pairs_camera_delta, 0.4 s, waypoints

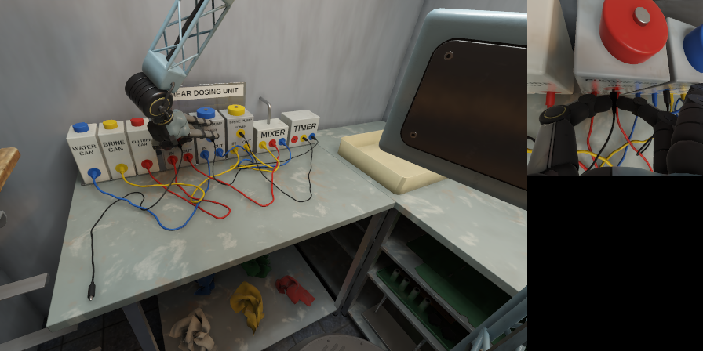R -295 -113 862, -7 29 95, 91 -38 18, 6, tips 0 -17 158, 30 123 159, 0 12 162, -30 126 155. Camera 1332, 7 -82 -56

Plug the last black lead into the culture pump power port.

position x=+5 y=+8 z=-4 rotation rx=+12.7 ry=-5.5 rz=-0.1 grip=+10 thumb thumb_x=+0 thumb_y=-6 thumb_z=+0 index index_x=+0 index_y=+3 index_z=-5 middle middle_x=+0 middle_y=+6 middle_z=+0 ring ring_x=+0 ring_y=+0 ring_z=+0
